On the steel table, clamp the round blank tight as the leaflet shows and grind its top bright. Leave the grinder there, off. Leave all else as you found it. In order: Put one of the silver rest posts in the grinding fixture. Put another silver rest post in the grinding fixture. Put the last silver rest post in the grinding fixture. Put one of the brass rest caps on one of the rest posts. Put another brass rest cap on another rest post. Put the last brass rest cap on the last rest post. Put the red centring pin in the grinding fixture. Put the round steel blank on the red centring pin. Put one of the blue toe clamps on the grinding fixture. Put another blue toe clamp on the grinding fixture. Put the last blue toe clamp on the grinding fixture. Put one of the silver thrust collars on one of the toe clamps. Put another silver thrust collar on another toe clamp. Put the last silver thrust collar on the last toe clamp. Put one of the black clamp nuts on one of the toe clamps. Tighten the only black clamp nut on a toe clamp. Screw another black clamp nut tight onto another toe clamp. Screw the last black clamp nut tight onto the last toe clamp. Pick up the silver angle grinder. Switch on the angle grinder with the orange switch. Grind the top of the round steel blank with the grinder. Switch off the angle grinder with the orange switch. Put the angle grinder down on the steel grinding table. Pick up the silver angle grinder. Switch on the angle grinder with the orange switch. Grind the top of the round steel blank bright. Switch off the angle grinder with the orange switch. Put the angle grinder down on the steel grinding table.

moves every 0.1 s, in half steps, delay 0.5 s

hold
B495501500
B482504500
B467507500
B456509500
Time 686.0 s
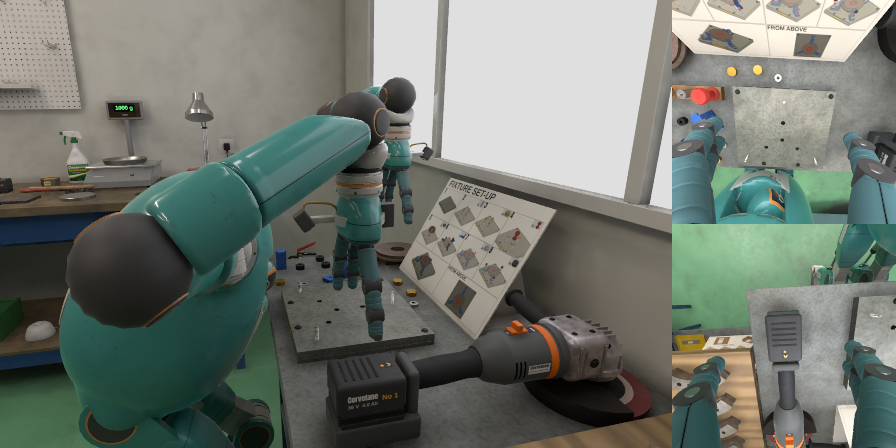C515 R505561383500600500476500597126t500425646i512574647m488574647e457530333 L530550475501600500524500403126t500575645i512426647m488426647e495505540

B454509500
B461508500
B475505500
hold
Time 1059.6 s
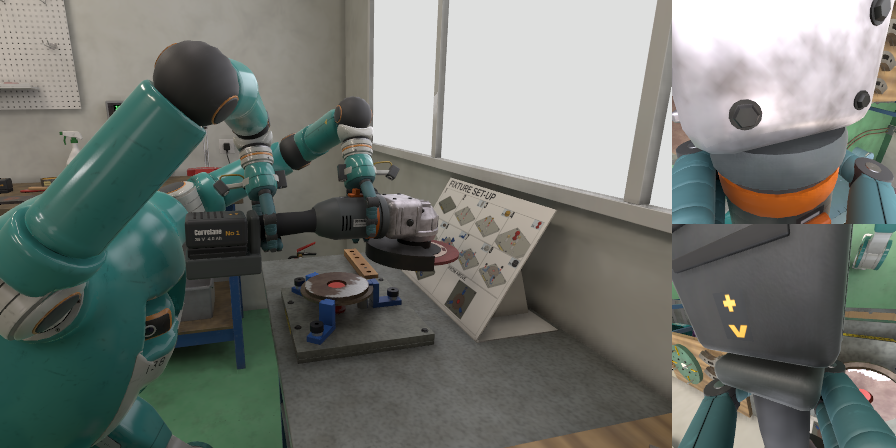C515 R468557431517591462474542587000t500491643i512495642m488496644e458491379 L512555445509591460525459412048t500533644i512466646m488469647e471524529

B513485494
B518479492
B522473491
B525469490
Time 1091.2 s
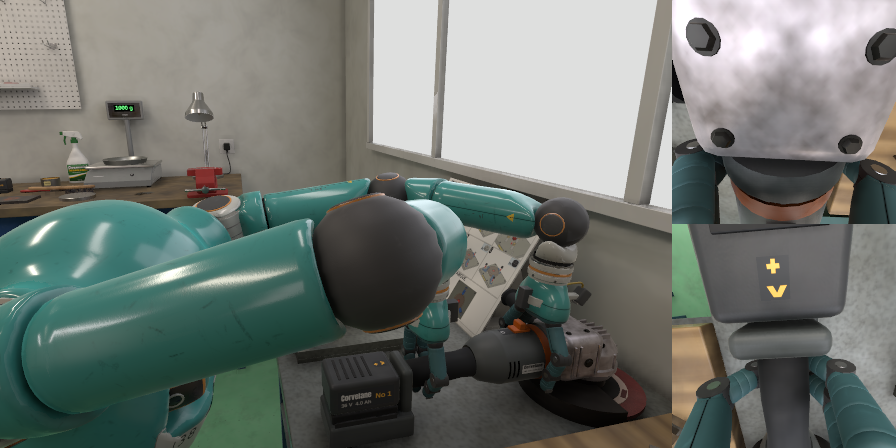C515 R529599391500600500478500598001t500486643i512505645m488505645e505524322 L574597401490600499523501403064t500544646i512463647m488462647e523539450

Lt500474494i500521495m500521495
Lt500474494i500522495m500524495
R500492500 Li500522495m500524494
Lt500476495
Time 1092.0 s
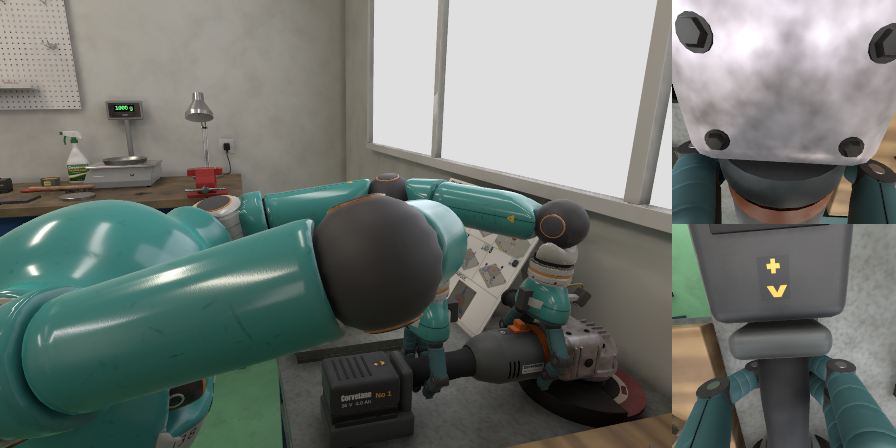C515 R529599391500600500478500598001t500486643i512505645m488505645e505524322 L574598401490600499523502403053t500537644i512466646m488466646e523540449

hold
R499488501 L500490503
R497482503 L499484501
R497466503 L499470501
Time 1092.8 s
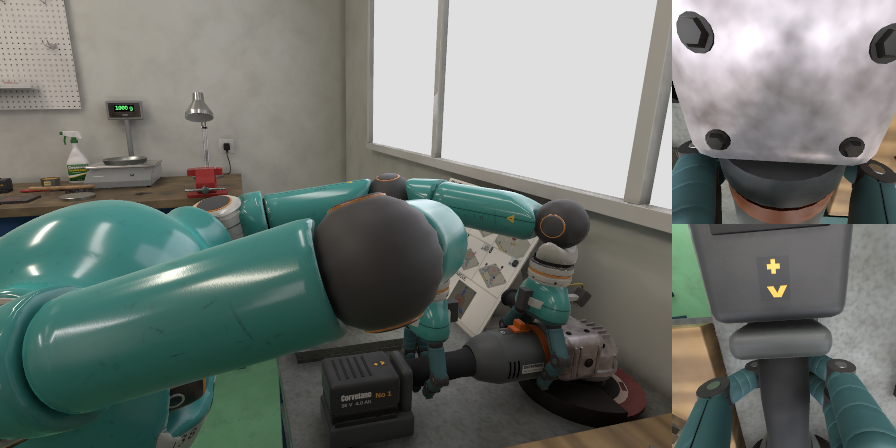C515 R529599391500600500478500598002t500486643i512505645m488505645e505524321 L574598401490599500523502403053t500537644i512467646m488466646e523539449

R455420479e474452470 L457408480
R442426483e474456470 L444412484
R437424488e471454472 L438416487
R432426490e469456477 L435418490
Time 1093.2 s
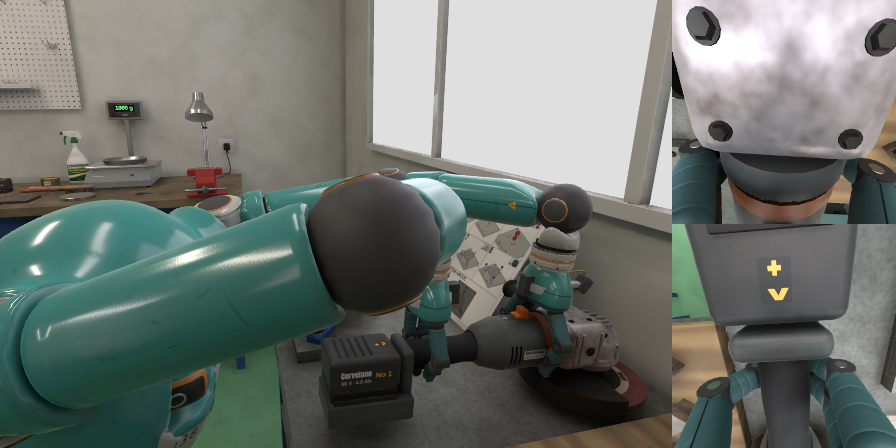C515 R529591390500600500478500598001t500487642i512505645m488506645e504521321 L573590400490599499524502403053t500537644i512467646m488466647e523537449

R431426494e468458481 L434418494
R432428495e468460484 L435420495
R435432495e469462485 L438424496
R449446496e476472489 L453440497
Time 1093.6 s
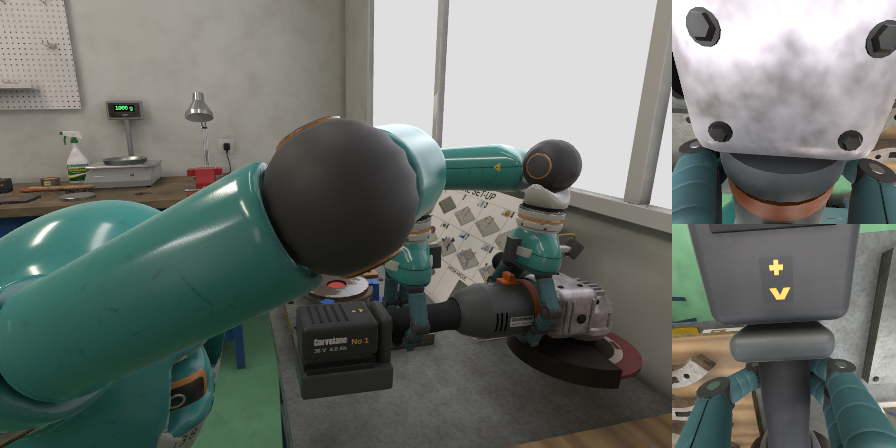C515 R519575386500600500478500598001t500487642i512505644m488506645e499511315 L564574396490600499524502403053t500537644i512467646m488466647e521528450

R468462498e485482493 L470458498
R484478498501500501500e492492494 L487474501
Re496496496 L497482500
L500486500
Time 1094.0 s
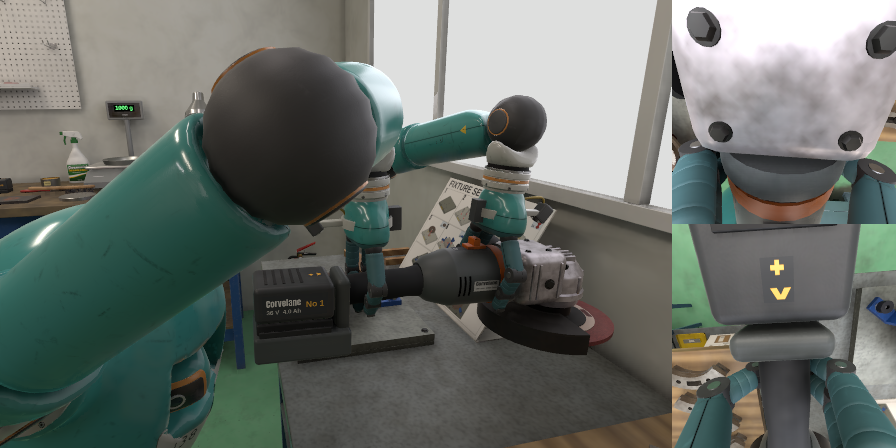C515 R506561384501600500478500598001t500487642i512505644m488506645e492502311 L550560394490600499523501403053t500537644i512467646m488466647e517521455

hold
hold
hold
hold
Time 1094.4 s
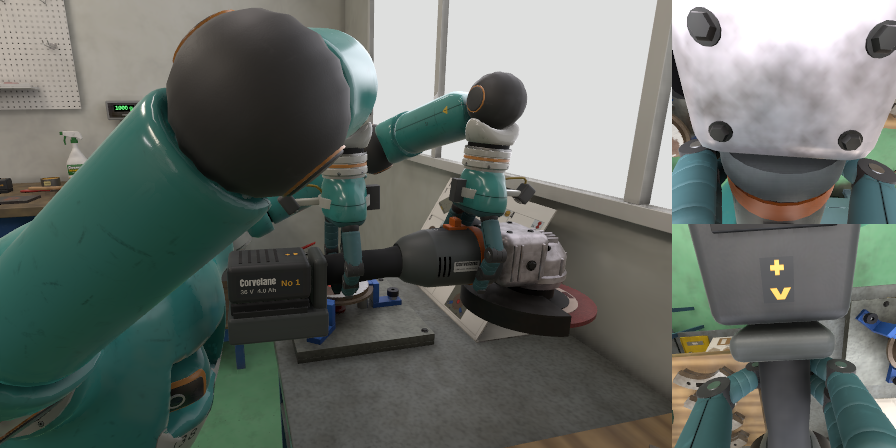C515 R500556384500600500478500598001t500487642i512505644m488506645e489498310 L545555394490600499523501403053t500537644i512467646m488466647e515517457

hold
hold
hold
hold
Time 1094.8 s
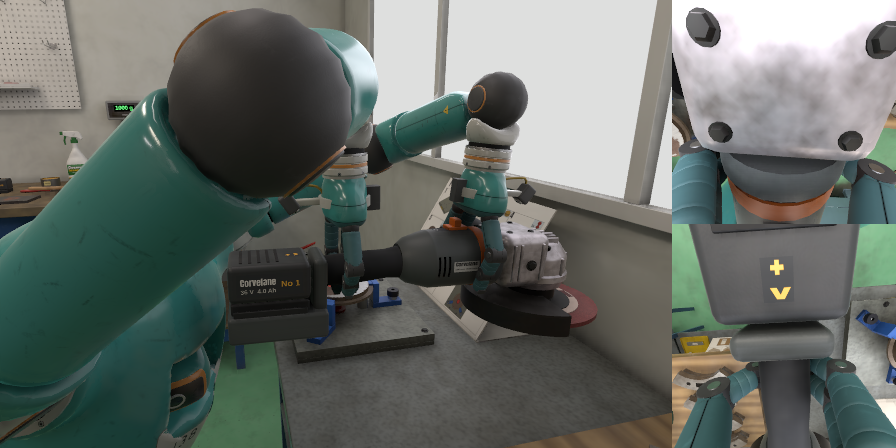C515 R500556384500600500478500598001t500487642i512505644m488506645e489498310 L545555393490600499523502403053t500537644i512467646m488466647e515517456

hold
hold
hold
B498503501
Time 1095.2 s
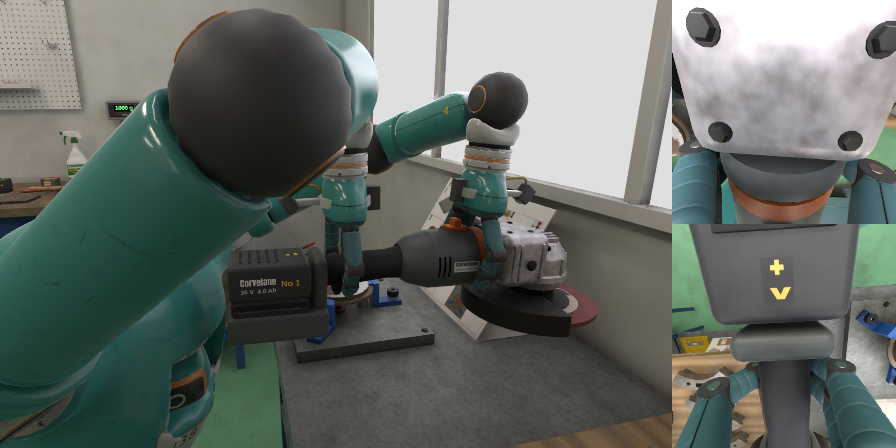C515 R500556384500600500478500598001t500487642i512505644m488506645e489498310 L545555393490600499523502403053t500537644i512467646m488466647e515517456

B493508503
B487514505
B482520507
B478526509
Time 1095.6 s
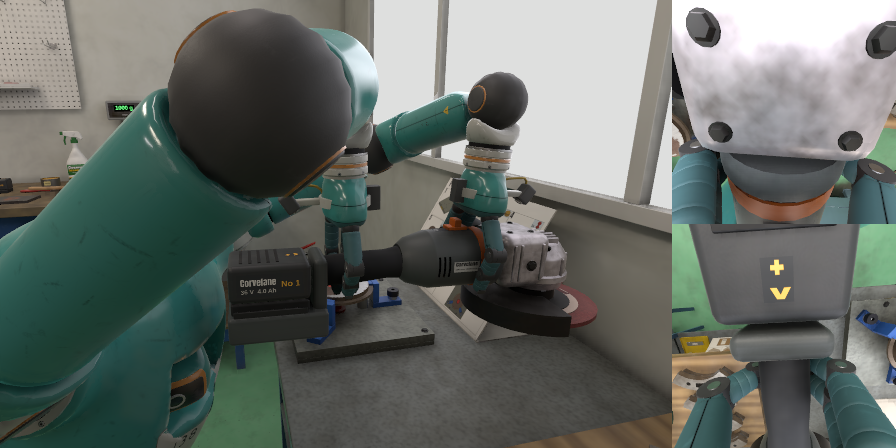C515 R500556384500600500478500598001t500487642i512505644m488506645e489498310 L545555393490600499523502403053t500537644i512467646m488466647e515517456

B475530511
B472532512
B471533513
B470534513
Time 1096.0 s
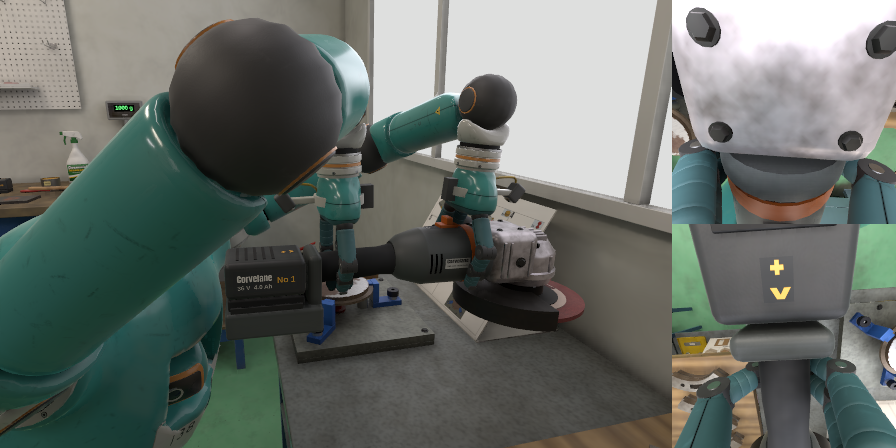C515 R496556391500600500477500597001t500487642i512505644m488506645e486498317 L541555401490599499525502403053t500537644i512467646m488466647e510517464

B471533512
B473530511
B477527510
B481522508
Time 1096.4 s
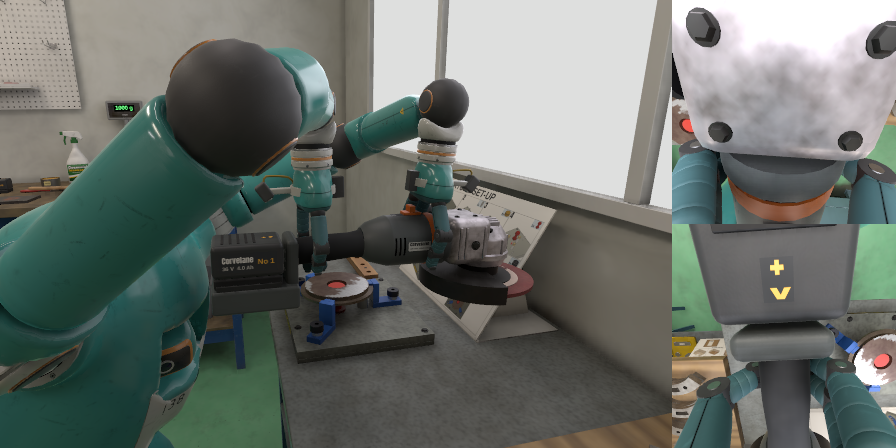C515 R486556409500600500473500596001t500487642i512505644m488506645e478498335 L530555421490599499528502404053t500537644i512467646m488466647e497517483

B486517506
B491511504
B496505502
hold
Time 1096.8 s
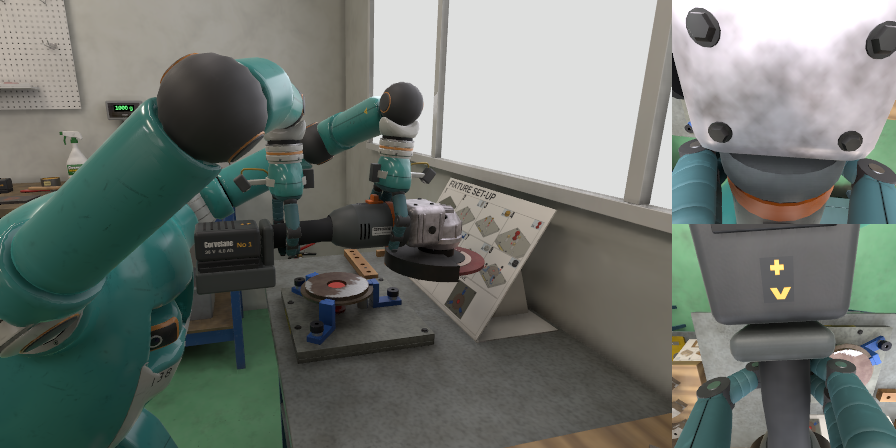C515 R475556425500600500470500595001t500487642i512505645m488506645e472498348 L519555439490600498531501405053t500537644i512467646m488466647e486517497

hold
hold
hold
hold
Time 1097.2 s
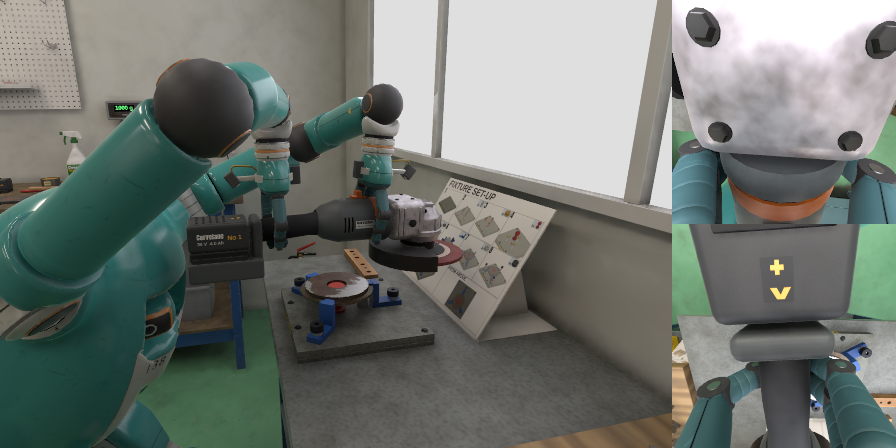C515 R470556434500600500468500595001t500487642i512505644m488506645e467498358 L513555448490600498533501406053t500537644i512467646m488466647e478517507

hold
hold
R497488500500500500500 L497486500500500500500
hold
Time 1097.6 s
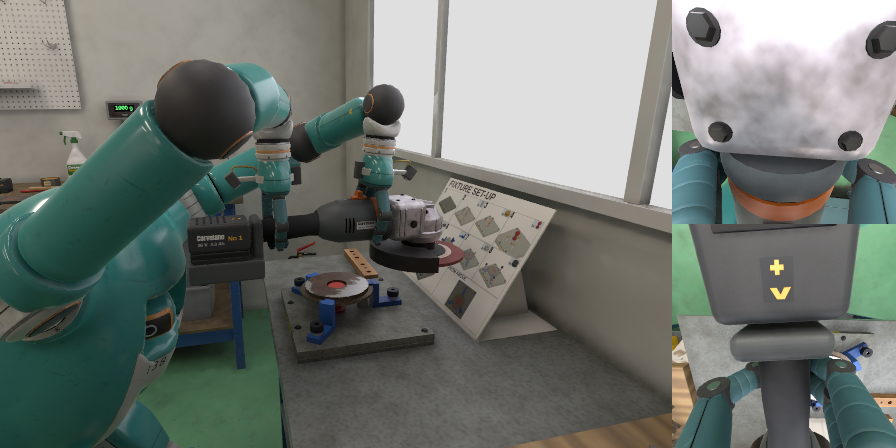C515 R470556433500600500469500595001t500487642i512505644m488506645e467498358 L514555447490600498533502406053t500537644i512467646m488466647e478517507

R497490500
hold
hold
hold
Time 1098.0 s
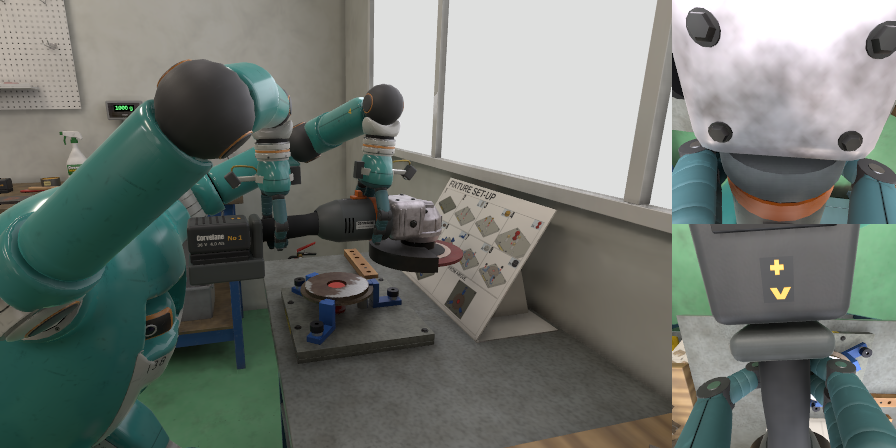C515 R470556433500600500468500595001t500487642i512505644m488506645e466498359 L514555447490599498533502406053t500537644i512467646m488466647e478517507

hold
hold
hold
hold
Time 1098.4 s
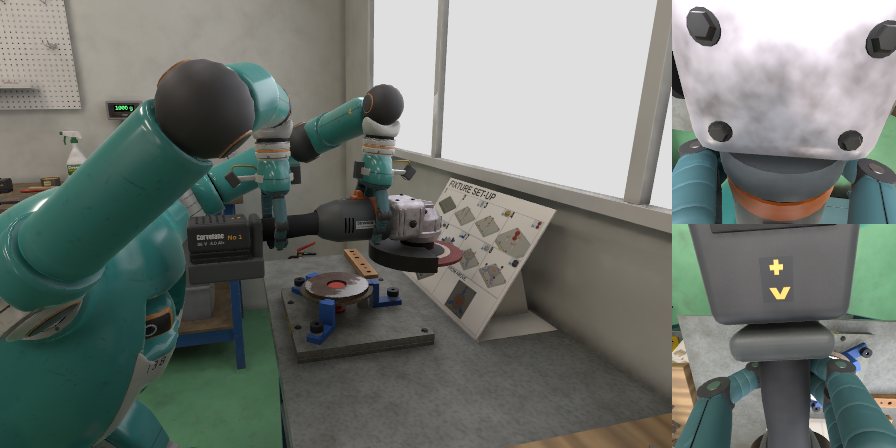C515 R470556433500600500468500595001t500487642i512505644m488506645e466498359 L514555447490599498533502406053t500537644i512467646m488466647e478517507

hold
hold
hold
hold
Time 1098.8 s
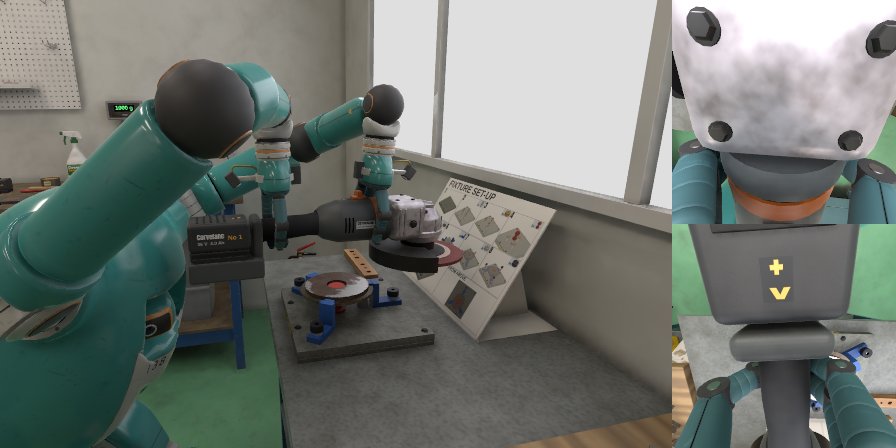C515 R470556433500600500468500595001t500487642i512505644m488506645e466498359 L514555447490599498533502406053t500537644i512467646m488466647e478517507

hold
hold
hold
hold
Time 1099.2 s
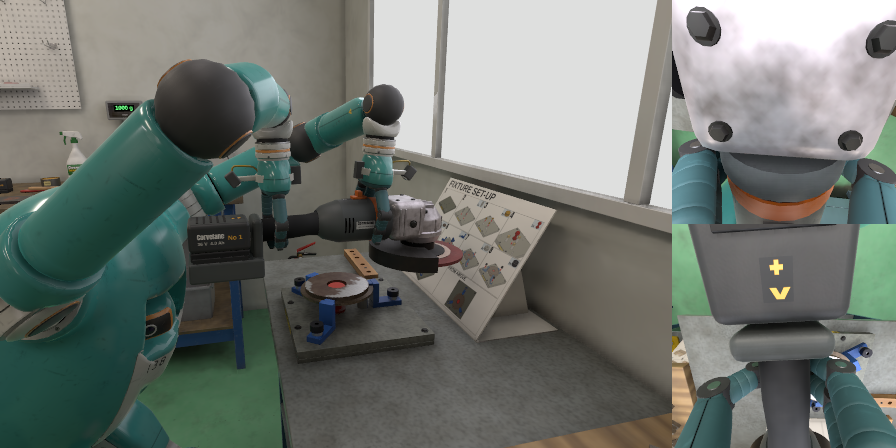C515 R470556433500600500468500595001t500487642i512505644m488506645e467498359 L514555447490599498533502406053t500537644i512467646m488466647e478517507

hold
hold
hold
hold
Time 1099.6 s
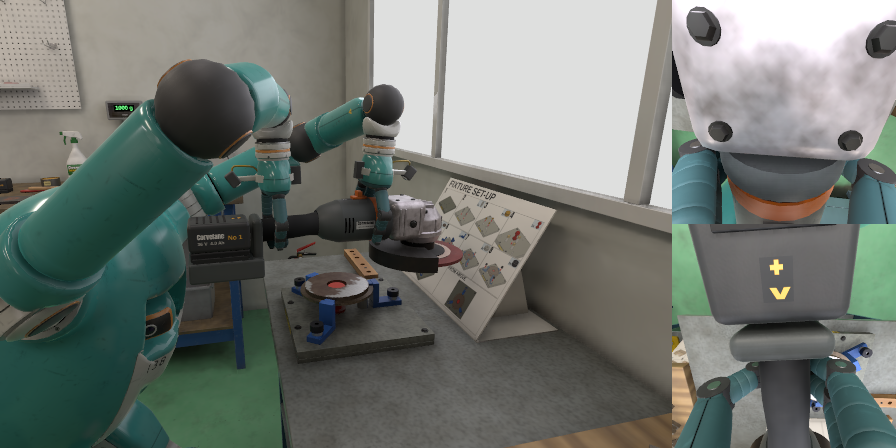C515 R470556433500600500468500595001t500487642i512505644m488506645e467498359 L514555447490599498533502406053t500537644i512467646m488466647e478517507

hold
hold
hold
hold
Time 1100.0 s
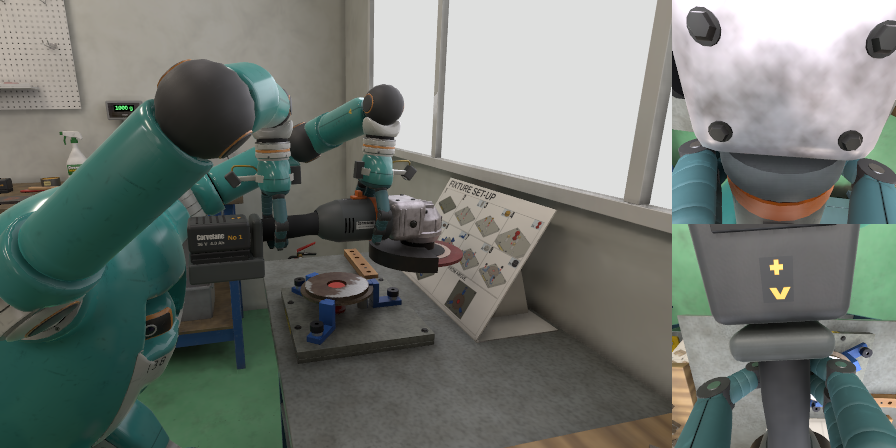C515 R470556433500600500468500595001t500487642i512505644m488506645e466498359 L514555447490599498533502406053t500537644i512467646m488466647e478517507

hold
hold
hold
hold
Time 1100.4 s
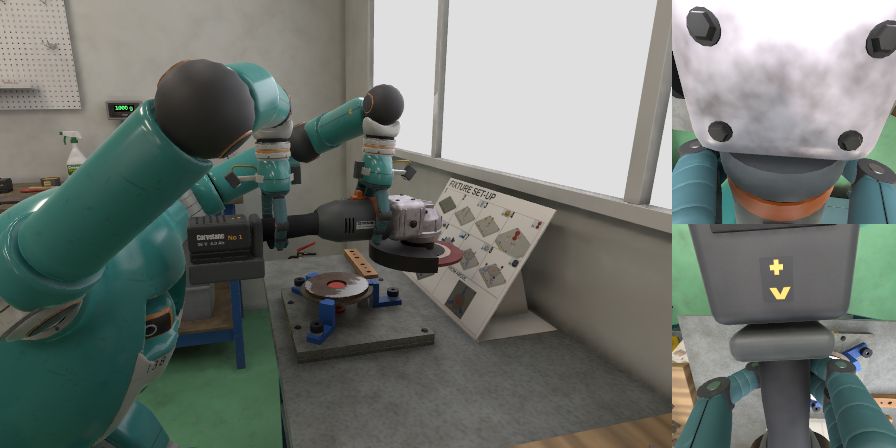C515 R470556433500600500468500595001t500487642i512505644m488506645e466498359 L514555447490599498533502406053t500537644i512467646m488466647e478517507

hold
hold
hold
hold
